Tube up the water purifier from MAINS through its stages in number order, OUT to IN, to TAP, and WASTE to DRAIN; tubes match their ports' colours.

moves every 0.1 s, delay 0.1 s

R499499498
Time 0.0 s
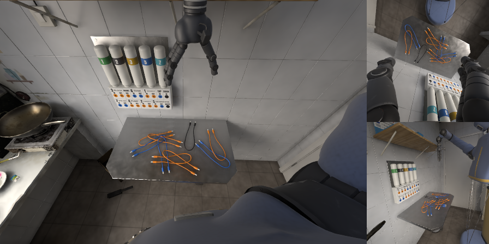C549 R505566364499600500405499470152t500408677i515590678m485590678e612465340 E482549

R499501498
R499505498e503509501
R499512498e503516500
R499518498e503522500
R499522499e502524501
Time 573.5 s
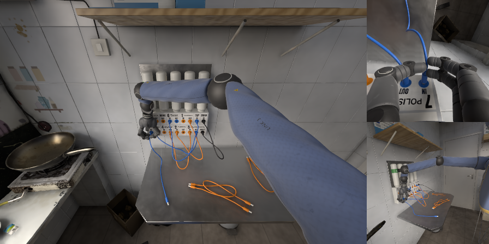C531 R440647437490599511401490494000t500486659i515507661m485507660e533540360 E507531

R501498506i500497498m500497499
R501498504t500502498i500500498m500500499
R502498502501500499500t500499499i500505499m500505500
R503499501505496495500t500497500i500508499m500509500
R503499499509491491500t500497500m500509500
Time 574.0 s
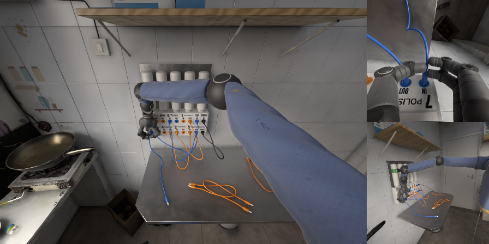C531 R440647437491599512401492493002t500485658i515511660m485509659e533539360 E507531

R502499498511487487500t500496501i500506500m500508501
R502499497512483485500t500496501i500502500m500503501e477481491
R502499498509480486500t500496501
R503499500505479487500t500497501m500499500
R503499501502482490500i500499500
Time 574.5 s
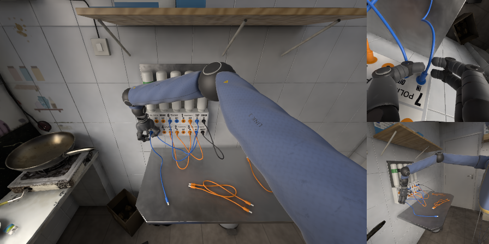C531 R442647437507595530408517465013t500482659i515517660m485517660e525530357 E507531

R502499500501487493500t500501500
R501499499501493497500
Ri500498500
R501498499500500500500
Ri500497500
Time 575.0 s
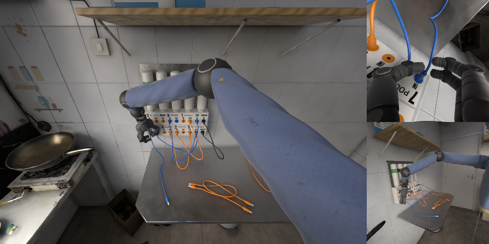C531 R442647437509594533417526451012t500482659i515517660m485516660e521528355 E507531

R500499499
Ri500497499
Rt500504500i500494499m500496500
R500498500t500505500m500495500
Rt500505500i500494500m500495500
R500498503t500504500i500499500m500495500
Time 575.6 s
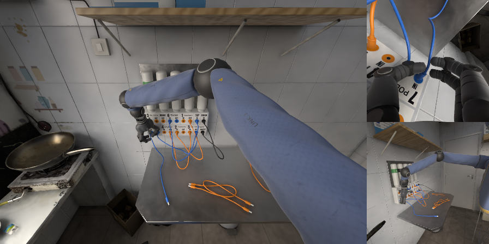C531 R442647437510594533417526451006t500485659i515514661m485514660e521528355 E507531

R500499506t500504500i500500499m500495500
R500499508t500504500m500495500
R500499509t500499500m500499500
R501499510t500506495i500490495m500493496
R501500510t500513491i500483492m500487492
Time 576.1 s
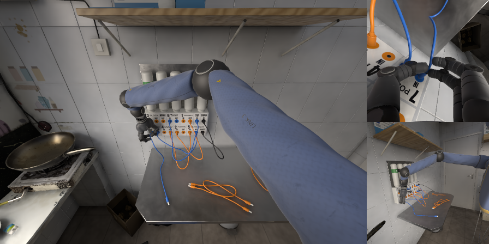C531 R442647440510594533417526451002t500489659i515517662m485510661e520529355 E507531

R502499511t500518487i500479489m500482489
R502500509t500517488i500483491
R503499508t500516489
R503499509
hold
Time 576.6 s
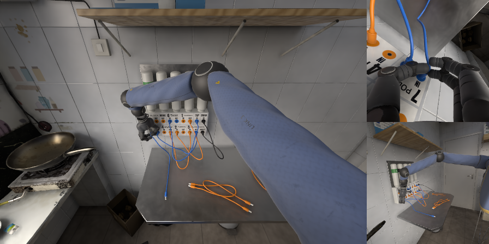C531 R442647442509594533417526450000t500492656i515510658m485511660e519530356 E507531

hold
hold
hold
hold
R501499502
R499499497t500515490i500486493m500482491
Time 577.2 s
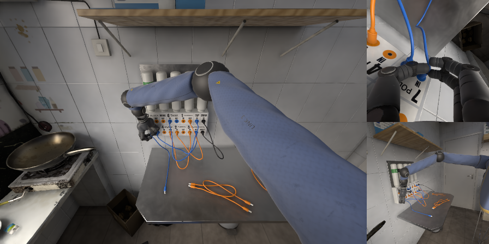C531 R442647442509594533417526450000t500492656i515511658m485511660e520530356 E507531

R499499497t500509494i500492496m500489494
R500499497t500496499i500502499m500501498
Rt500488502i500509501m500509500
Rt500487503i500510502m500511501
Rt500489503i500508502m500510501
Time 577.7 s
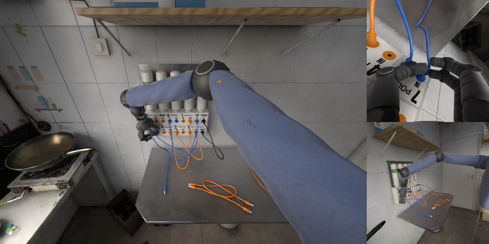C531 R442647440510594533417526451004t500487656i515515659m485512659e520529355 E507531

Rt500492502i500506501m500504501
Ri500502500m500501500
R500497497i500499500
R501486489e503489498
R501473479t500501500
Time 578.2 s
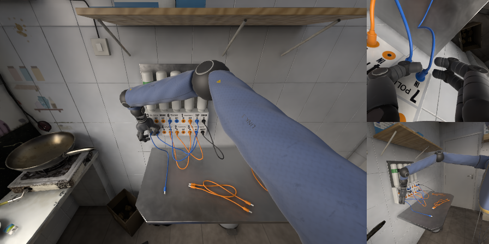C531 R442646440510594533417526451024t500475659i515522660m485521660e520529355 E507531

R501461467t500503499
R501455460500498500500
R502448465499490500500
R505445470497480500500t500501500e534458490
R511455471495472500500e545462491
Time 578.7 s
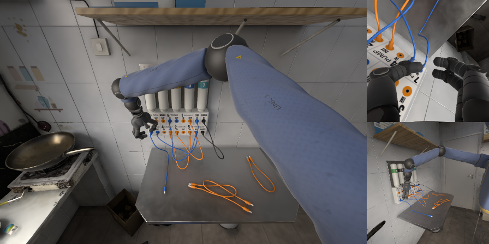C531 R442626424507594534420526446021t500477659i515521660m485521660e530511352 E507531

R516467466494466501500e555470493
R519482461494463500500e557480495
R521491458495462500500e554486495
R520497457494462499500e549491495
R519499457494463499500e542493494
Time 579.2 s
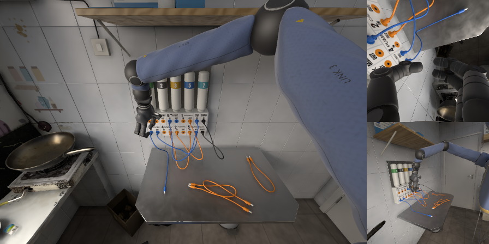C531 R450612406489596526465521408021t500478659i515521660m485521660e556495347 E507531

R519500456495462498500
R518502457495463497500
R518508458495463497500
R517514461496463497500e513496496
R515522465496462496500e503497498
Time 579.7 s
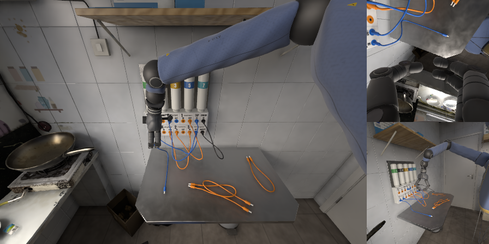C531 R461614381482598506539513409021t500478659i515521660m485521660e575489342 E507531

R513528468497462495500e494501502
R511535472497463495500e487505505
R509538476498464496500e480505505
R508540478499463496500
R508541480500464496500
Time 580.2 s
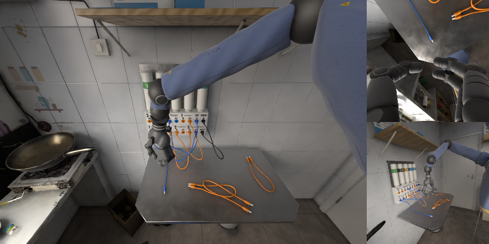C531 R467629367489599493585506448021t500478659i515521660m485521660e569489343 E507531

R506548485501467496500
R505555492501472496500e465522513
R502554507501483498500e472530516
R500549521e482534517
R500535525500499500500e490530514
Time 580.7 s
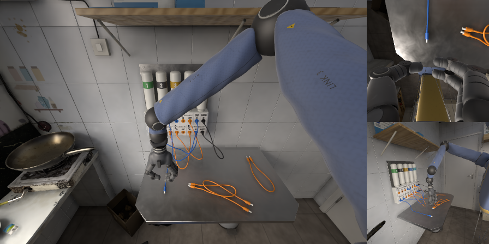C531 R471659364500600491600500500021t500478659i515521660m485521660e552501351 E507531

R500521521e493521509
R499508511
hold
R499498499
hold
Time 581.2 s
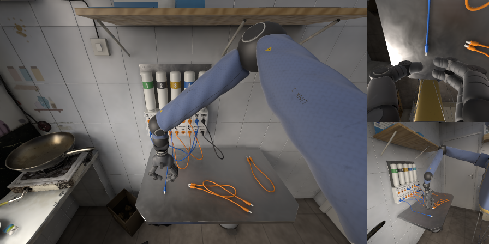C531 R471668371500600491600500501021t500478659i515521660m485521660e550507353 E507531

hold
hold
R499499500
R499499500
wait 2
R498512506e507525510
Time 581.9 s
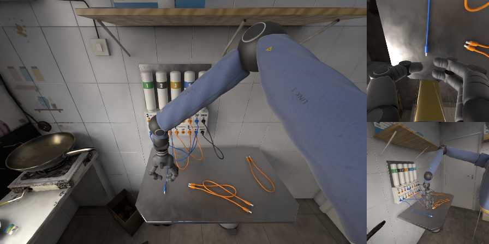C531 R471667371500600491600500500021t500478659i515521660m485521660e550507353 E507531

R497525513e505539515
R497534517e500543515
R496535517501499500500e501546514
R496536515e499545512
R497534513e499543510
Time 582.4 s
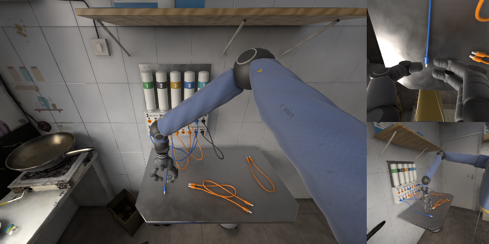C531 R470681378500600490600500501021t500478659i515521660m485521660e552524359 E507531

R498528507e502539508
R499523502e504533506
R499516500
R499510500
hold
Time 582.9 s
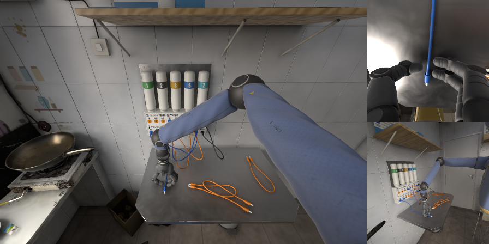C531 R470695382500600491600500501021t500478659i515521660m485521660e552541362 E507531

R499502498
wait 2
Ri500501502
R499500498t500503500i500498502m500496500
Rt500504500i500497501m500495500
Rt500504500i500496501m500495500
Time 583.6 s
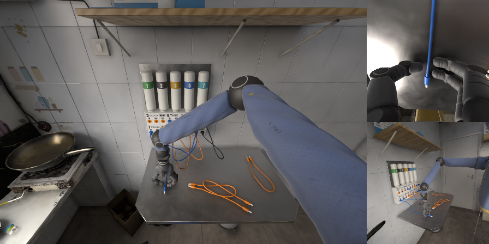C531 R470696382500600492600500501019t500479658i515520659m485520660e552541363 E507531

Rt500504500i500496501m500495500
R499500499500500500500m500495500
Rt500503500i500497501m500495500
Rt500503500i500497501m500495500
Rt500504500i500497501m500495500
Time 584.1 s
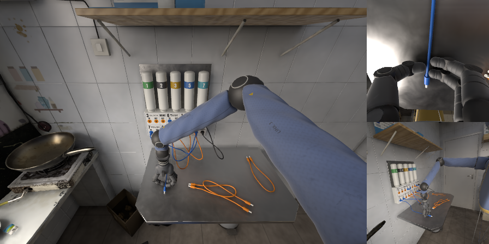C531 R470696382500600492600500501006t500484658i515514659m485512660e552541362 E507531

Rt500504500i500497501m500495500
Rt500504500i500496501m500494499
Rt500499500i500496501m500497499
Ri500495501m500499499
Ri500495500
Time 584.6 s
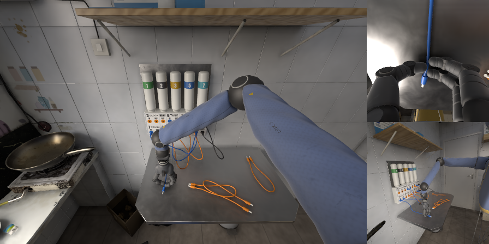C531 R470696382500600492600500501001t500486659i515511660m485509661e552541363 E507531

Ri500495500
Ri500495500
hold
Rt500502499i500499500m500498499
Rt500504498i500499499m500496498
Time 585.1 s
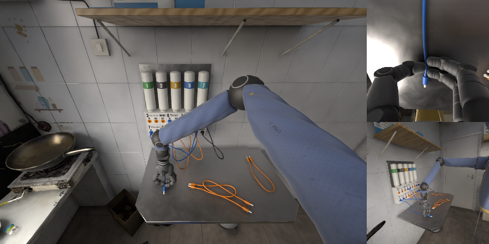C531 R470696382500600492600500501001t500484659i515506660m485509661e552541363 E507531

R498500498t500505498i500498499
R499496498
R499490498m500496498
R499482499
R499477499t500503498i500498499m500497498
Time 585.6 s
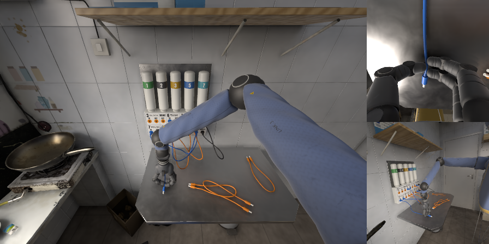C531 R470694382500600492600500501000t500485659i515507660m485508661e553540362 E507531

R499476499
R499478499t500503499
R499486499
hold
hold
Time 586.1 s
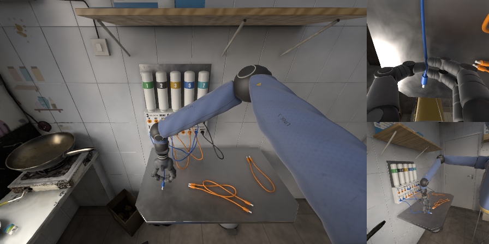C531 R470684382500600492600500501000t500485659i515508660m485508661e555533361 E507531

hold
hold
R499482492
R499464487500501499500
R500448487500504499500e509465491
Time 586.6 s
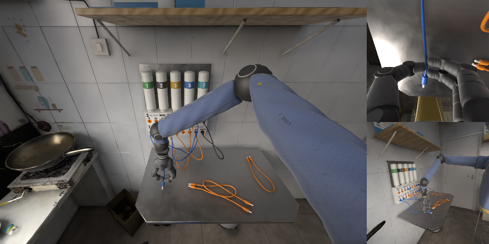C531 R469682380500600492600500501000t500485659i515508660m485508661e555531360 E507531

R499440490500509499500e511463489
R499442495499521498500e513472491
R499448497498532497500t500504498i500497498m500496498
R499457499498537496500
R498460500498539496500i500496498
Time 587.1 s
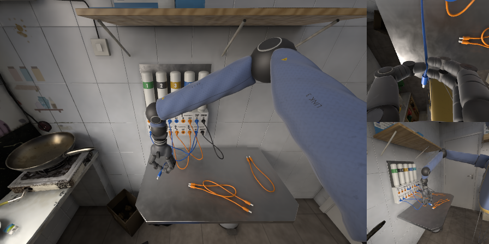C531 R470653377500600491596498472000t500485659i515508660m485508661e562514356 E507531

R498461499497540497500
R499462499497539498500
R499463500497538498500e516497497
R499463500496538498500e515496497
R500462502496538499500e519496496
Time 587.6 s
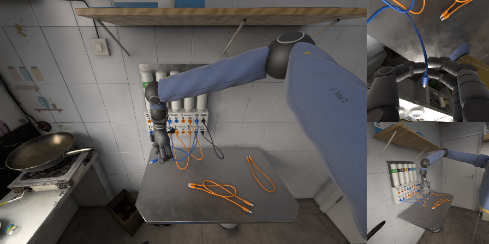C531 R469632377496599487553491416000t500485659i515507660m485508661e571511354 E507531

R502463504496538500500e517486492
R506466511497538500500e520486491
R509471517497538501500e524497494
R512480524498539502500
R514488529498539502500
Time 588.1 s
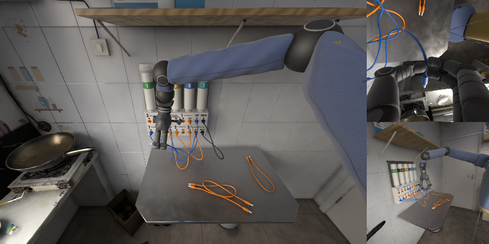C531 R472614382487598487486485402000t500485659i515507660m485508661e583507350 E507531

R516494532498538502500
R516496532498538503500
R515498531498539504500t500505498e528521499
R515499531499538504500
R515501532500538504500
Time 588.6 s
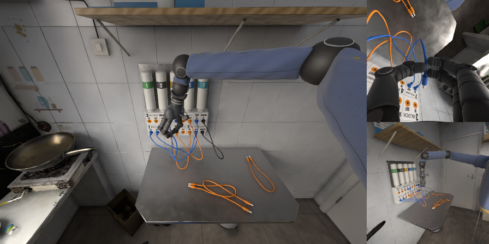C531 R480611399475597496426478437000t500486659i515507660m485508661e597516349 E507531

R513503536500537504500
R510508543500530503500m500495498
R505513546500521502500e492517508
R499515538500511501500e485512509
R494514527500504500500e484510508
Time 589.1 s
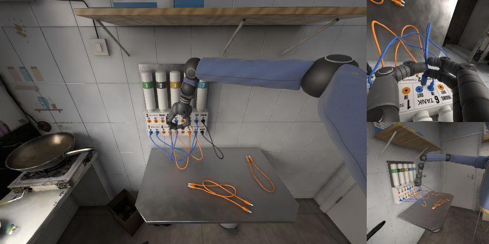C531 R487615421471595510405472488000t500486659i515507661m485508661e602526351 E507531

R494511517i500496498e488509506
R495507510
Rm500496498
R498500501t500503498i500497498m500497498
R499499499501500500500
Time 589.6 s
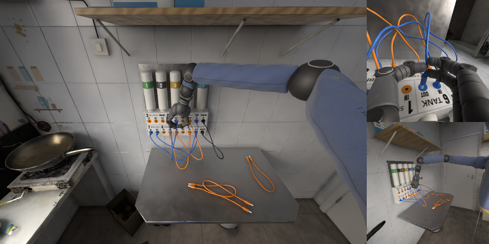C531 R486620430471595510404472492000t500486659i515507661m485508661e596529354 E507531

R499499499
hold
hold
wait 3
R498498498
hold
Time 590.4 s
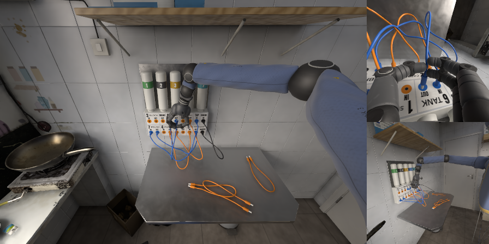C531 R486621430471595511404472492000t500485659i515507661m485508661e597529354 E507531

hold
hold
R499500500500499500500
R499502502500497500500
R500505504501495500500
R500507505502494500500
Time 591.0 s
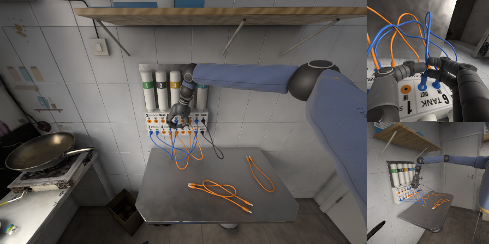C531 R486621431471595511405472490000t500485659i515507661m485508661e596529354 E507531

R499506504501495500500
R498503503501496499500
hold
hold
hold
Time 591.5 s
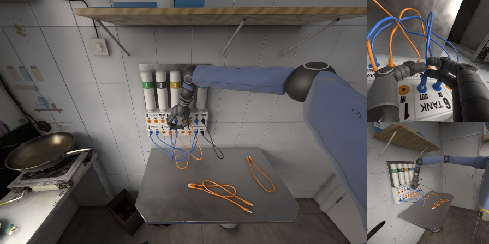C531 R486624433471595510406473482000t500485659i515507661m485508661e595530354 E507531

hold
R499499499
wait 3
R499499499
R500499500
R499500501
R498501502
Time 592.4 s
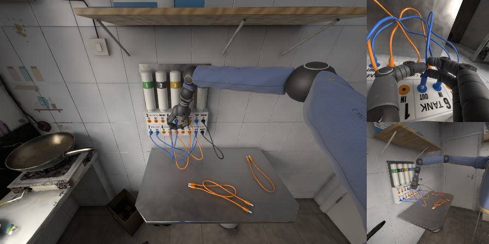C531 R486624433471595510405473482000t500485659i515507661m485508661e595530355 E507531

R497502503
R497501502
R498501502
R499500502500500500500
R499498502
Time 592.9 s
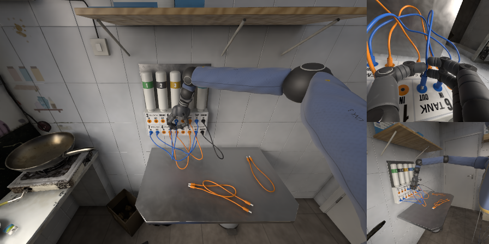C531 R485625435471595510406473482000t500485659i515508661m485508661e593531355 E507531

R500496502
R500494503t500504498
R500493503i500496498m500496498
Rt500505498
hold
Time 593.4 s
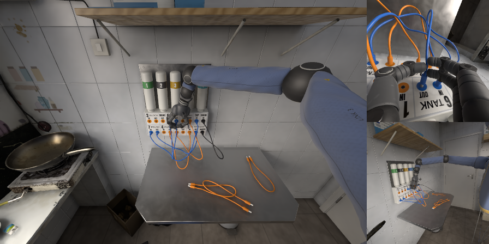C531 R485624436471595510406473482000t500486659i515508661m485508661e593531355 E507531

hold
R500494502t500504497
R500491502
R500492503
R499497504
R499500505t500504498
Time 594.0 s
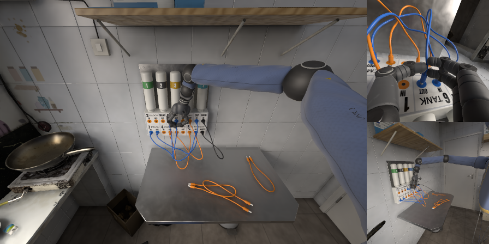C531 R486622436471595510406473482000t500486659i515508661m485508661e593530355 E507531

R500502506
R500500506
R500496506
R500496506
R500498506
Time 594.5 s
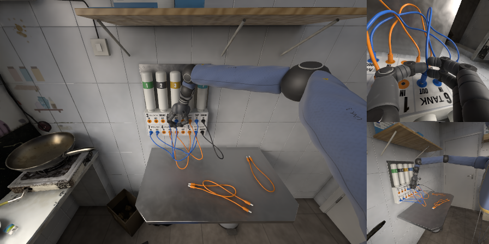C531 R485622437471595510406473481000t500487659i515507661m485508661e592530356 E507531

hold
hold
R500498504
hold
Ri500496498
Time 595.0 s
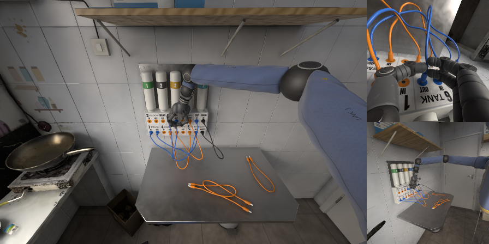C531 R486622438471595510406473481000t500487659i515507661m485509661e591530356 E507531

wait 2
R500498501
R500498500
Rt500502499i500500499m500498498
R499498500t500498499i500505499m500503498
Rt500496500i500509500m500507499
Rt500495500m500507499
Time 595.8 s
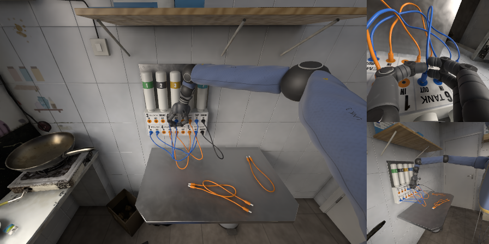C531 R486623438471595510406473481000t500487659i515509660m485509661e592530356 E507531

Ri500506500
Rt500499500i500502500m500502500
hold
R499499499501500499500
R500500498505499492500e485487501
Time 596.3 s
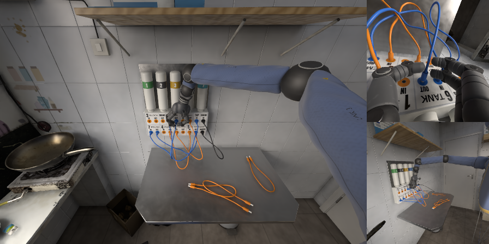C531 R486622438471595510406473482011t500482659i515517660m485516660e591530355 E507531

R500500497509498484500
R498500496512496478500
R499502496513494476500e450465498
R501501498511488478500e451461494
R502500499507483482500
